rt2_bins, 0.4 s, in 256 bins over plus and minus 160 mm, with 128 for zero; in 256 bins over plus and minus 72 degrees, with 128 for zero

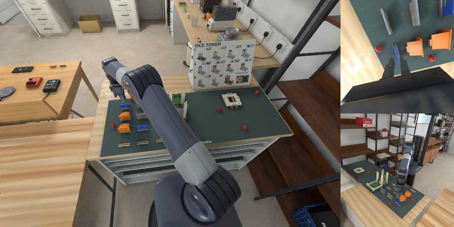R 649 268 100, -1 0 -100, -99 10 1, 18. Base. Camera 14 138 747, 58 -14 -80, -23 -97 0

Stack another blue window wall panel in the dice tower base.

0 129 130 122 128 128 128 214 128 128 128
